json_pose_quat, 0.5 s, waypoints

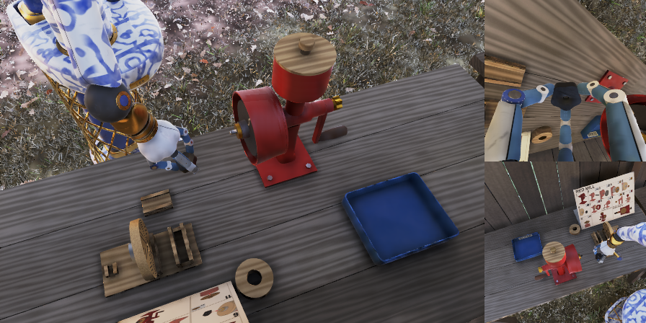R 506 -20 94, 16 34 -93, 42 83 38, 39, tips 0 -27 145, 24 15 146, -24 15 146. Base. Camera 902 -194 734, -40 36 -84, 67 74 -1
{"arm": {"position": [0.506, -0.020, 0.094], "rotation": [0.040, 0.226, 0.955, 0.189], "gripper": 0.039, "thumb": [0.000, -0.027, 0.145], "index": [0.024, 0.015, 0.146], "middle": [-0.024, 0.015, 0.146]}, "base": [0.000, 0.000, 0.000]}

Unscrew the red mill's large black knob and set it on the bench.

{"arm": {"position": [0.502, -0.021, 0.046], "rotation": [0.004, 0.240, 0.970, 0.028], "gripper": 0.025, "thumb": [0.000, 0.001, 0.130], "index": [-0.014, -0.004, 0.121], "middle": [0.014, -0.004, 0.120]}}
